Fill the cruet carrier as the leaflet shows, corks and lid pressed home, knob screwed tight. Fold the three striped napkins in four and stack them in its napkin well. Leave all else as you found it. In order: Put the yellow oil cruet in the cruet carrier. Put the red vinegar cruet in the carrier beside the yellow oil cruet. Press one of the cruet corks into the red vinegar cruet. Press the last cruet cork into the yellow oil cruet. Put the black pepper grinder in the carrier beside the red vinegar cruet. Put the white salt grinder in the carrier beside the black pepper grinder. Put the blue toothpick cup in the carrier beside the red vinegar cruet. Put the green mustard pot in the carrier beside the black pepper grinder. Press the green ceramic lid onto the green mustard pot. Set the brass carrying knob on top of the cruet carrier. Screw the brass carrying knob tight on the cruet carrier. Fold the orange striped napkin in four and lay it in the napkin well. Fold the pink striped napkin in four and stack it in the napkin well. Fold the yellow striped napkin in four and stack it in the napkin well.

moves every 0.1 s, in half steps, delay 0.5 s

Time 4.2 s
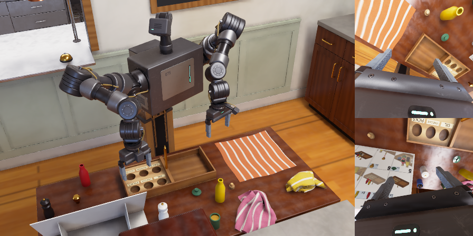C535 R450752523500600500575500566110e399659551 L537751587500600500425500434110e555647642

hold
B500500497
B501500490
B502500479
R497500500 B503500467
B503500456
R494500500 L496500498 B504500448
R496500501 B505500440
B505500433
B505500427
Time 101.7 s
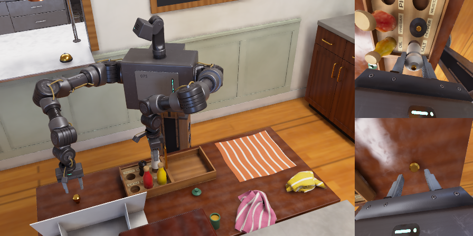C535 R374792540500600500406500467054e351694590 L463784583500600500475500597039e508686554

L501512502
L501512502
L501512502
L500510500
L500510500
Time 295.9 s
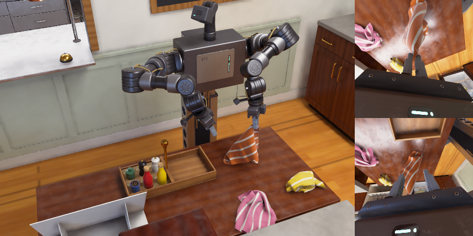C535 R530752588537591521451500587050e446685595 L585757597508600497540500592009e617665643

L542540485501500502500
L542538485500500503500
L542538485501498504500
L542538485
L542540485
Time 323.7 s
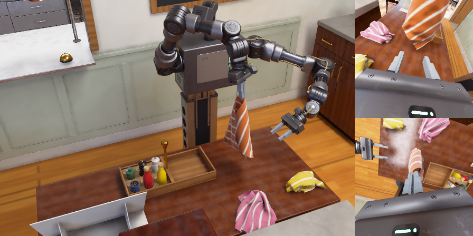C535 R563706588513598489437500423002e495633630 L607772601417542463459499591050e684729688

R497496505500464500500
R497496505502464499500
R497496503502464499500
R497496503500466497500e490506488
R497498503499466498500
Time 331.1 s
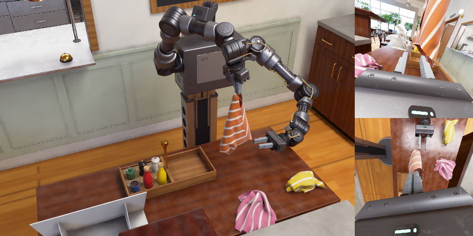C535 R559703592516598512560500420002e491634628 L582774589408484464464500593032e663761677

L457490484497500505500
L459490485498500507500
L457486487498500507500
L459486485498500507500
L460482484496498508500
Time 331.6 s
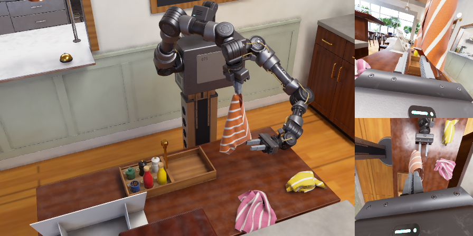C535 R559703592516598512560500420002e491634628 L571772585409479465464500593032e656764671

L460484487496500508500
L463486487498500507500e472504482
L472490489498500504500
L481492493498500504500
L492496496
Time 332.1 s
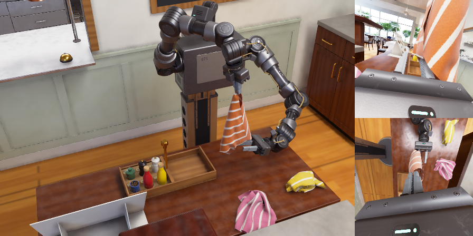C535 R559703592516598512560500420002e491634628 L561769581410473465464499593032e648767667

hold
hold
hold
hold
hold
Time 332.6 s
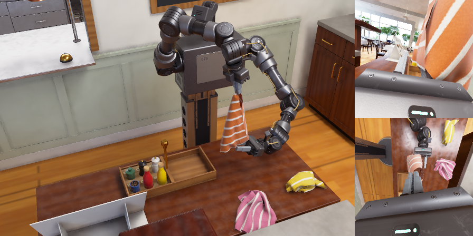C535 R559703592517598512560500420002e491634628 L555767579411469466464499593032e643768664

hold
hold
hold
hold
hold
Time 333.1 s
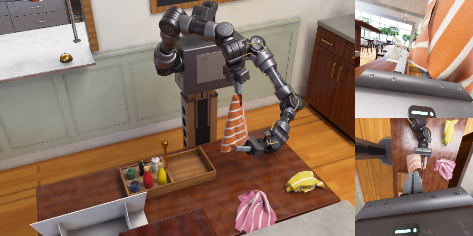C535 R559703592517598512560500420002e491634628 L555767579411469466464499593032e643768664

hold
hold
hold
hold
hold
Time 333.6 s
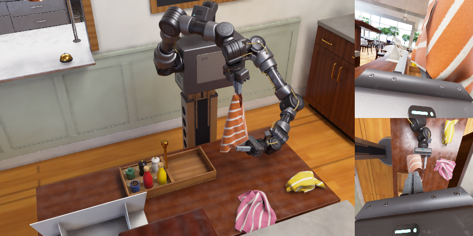C535 R559703592517598512560500420002e491634628 L555767579411469466464499593032e643768664

hold
hold
hold
hold
hold
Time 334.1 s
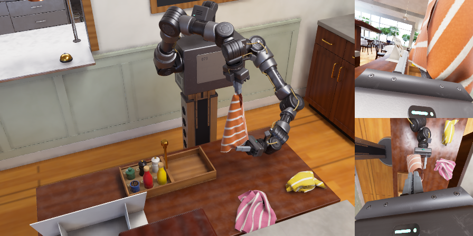C535 R559703592517598512560500420002e491634628 L555767579411469466464499593032e643768664

hold
hold
hold
hold
L500500500500500500494
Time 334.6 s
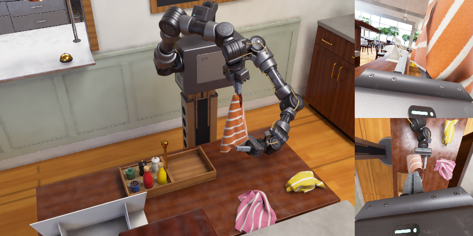C535 R559703592517598512560500420002e491634628 L555767579411469466464499593032e643768664

hold
hold
L498500501500500500494
hold
L498500501500500500494
hold
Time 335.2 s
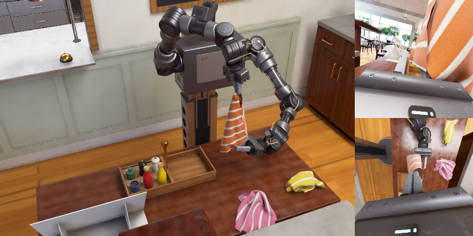C535 R559703592517598512560500420002e491634628 L555767579411469466464499593026e643768664

L500498500500500500495
hold
L500500500500500500497
L500500500
L500500500500500500497
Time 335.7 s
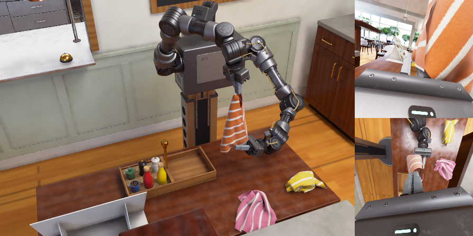C535 R559703592517598512560500420002e491634628 L555767579411469466464499593014e643768664

hold
hold
L500500500500500500504
hold
hold
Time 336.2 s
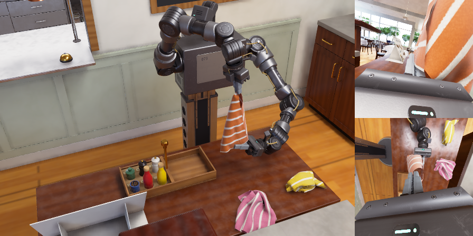C535 R559703592517598512560500420002e491634628 L555767579411469466464499593002e643768664

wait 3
R500500500500504500500 L503498503500500497500
R500500500500510500500 L507498505502500496500
R498500501498522501500 L515496508504500492500
R500502503498532501500 L522496510505500488500
R500502503498540504500 L526494512505500485500
R498502501498542504500 L527494514505500485500
R497502500498540504500 L527494514505500485500
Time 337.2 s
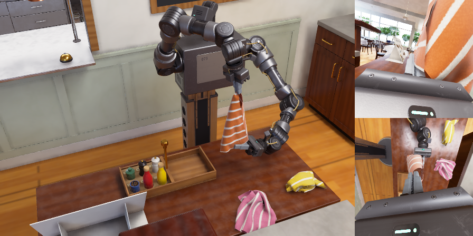C535 R559703592517598512559500419002e491634628 L555767579411470466464500593002e644768664

R497502500500540503500 L527494514505502485500
R497502500500540503500 L526494515507502484500
R496504501500540503500 L527492514507502484500
R496504501498540504500 L529492515505500485500
R496504501498540504500 L530492514505500485500
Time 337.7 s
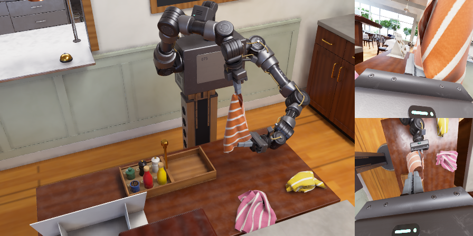C535 R559703592517598506534500406002e489634628 L561765582409480464464499593002e653762666

R494504500500540503500 L529494515505500485500
R494504500500540503500 L530492514505502485500
R492506499501540504500 L529492515505502485500
R493506501501540504500 L529490515505500485500e532456510
R493506498501540504500 L530490517505500485500
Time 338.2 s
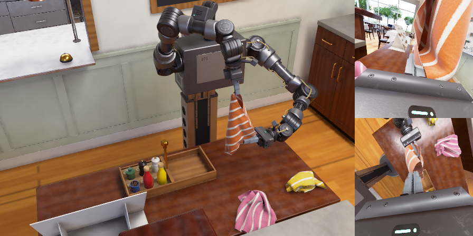C535 R558704592515599500501500400002e489634627 L568764585407494464464499593002e662754669

R493506498501540504500 L533488517507500484500
R493508498503542503500 L531488515507502484500
R492510499501542502500 L531488515505502485500
R490510498501540502500 L531488515505502485500
R490510498503540503500 L530486517505500485500
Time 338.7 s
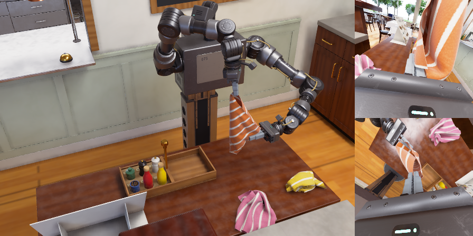C535 R556705592512599496469500405002e489635626 L575762588407507464464500593002e669744672

R493510498503540503500 L530484517505500485500
R493512498503540503500 L533484517505500485500
R493514498503540503500 L533484517508502485500
R492516496503540503500 L530482517508500485500
R492516496503540503500 L527480516505500485500
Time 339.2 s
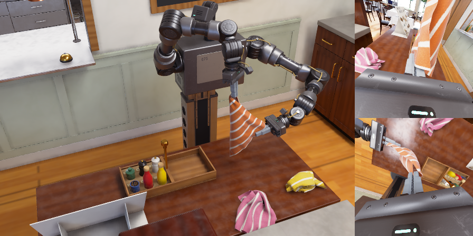C535 R554707591508600494439500421002e490636625 L582759592408521466465500594002e675735675

R495514497501540502500e505506493 L527480516505500485500
R496514498503540500500e506502498 L530480517505502485500
R496516498503540500500e505504496 L530480517505502485500
R493518498504540502500 L527480516505502485500
R495518497504540502500 L526478515505500485500
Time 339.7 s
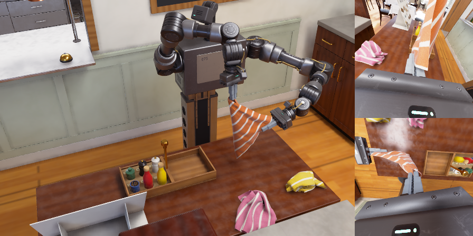C535 R553711591503600494416500446002e492639622 L590755596412534467465499594002e680726678

R496518498504540502500 L526478515507500484500
R499518498503540500500e504508489 L526478515507500484500
R500518500503540500500e503504495 L524478516505502485500
R500516500503540500500e502506493 L521478516505502485500
R500518500503540500500e501512489 L521478516505500485500
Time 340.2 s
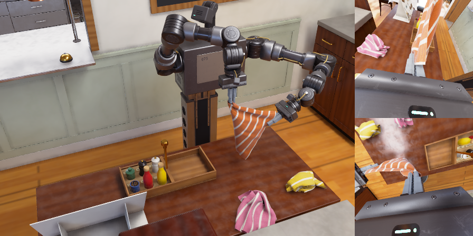C535 R552715590501600496403500476002e493641620 L597751600417546470466500594002e682716680

R502518499503540500500 L522478513507500484500
R502518499503540500500 L522480513505500485500
R503518500504540499500 L520480512505500485500
R503516500504540499500e495512488 L520480514505500485500
R501516502503540497500e496506493 L517478514507502484500
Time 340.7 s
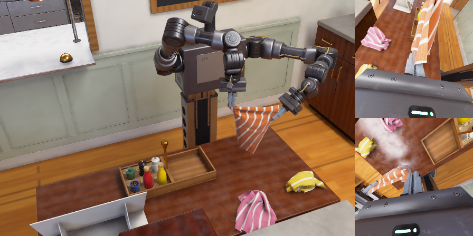C535 R552719590500600499400500509002e494643617 L603745603423558472466500594002e683707681

R504514502502540499500e496506493 L517480514507502484500
R505516503502540499500e497512487 L516480513505502485500
R507516502503542497500e497516484 L518482511505500485500
R507516502503540497500 L518482511505500485500
R507514502503540497500 L518482511505500485500
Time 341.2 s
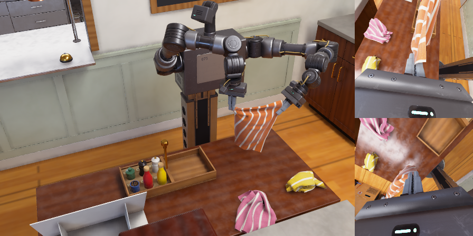C535 R552723590501600502409500542002e493647614 L608741606432569475465500594002e682698681

R505514503503540497500 L516482513505500485500
R505514503503540497500 L515484511505500485500
R507512502502540499500 L515484511507500484500e486460496
R508512504502540499500e496508493 L516484510507502484500e483456496
R508512504500540497500e494500500 L515484511505502485500e483454499
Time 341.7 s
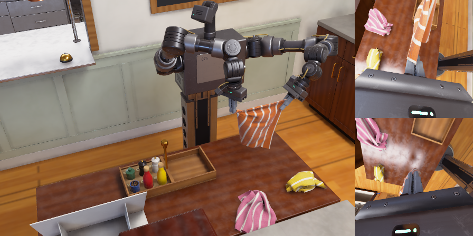C535 R554727590503600503428500569002e492650611 L612736609441578479466500594002e680690680

R505508503500530497500e493498498 L511488509504500489500e486466502
R503504503500520497500e495502497 L505492506504500492500e491472502
R501502502502510499500 L503496503e495482504
Le498494501
R502500499
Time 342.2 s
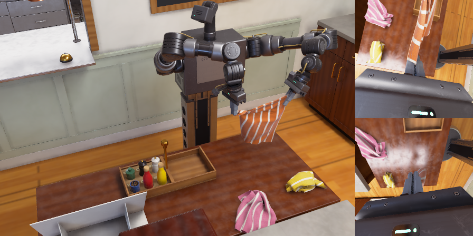C535 R556730591506600504455499589002e491653608 L616732612451586483467499594002e677681679

hold
hold
hold
hold
hold
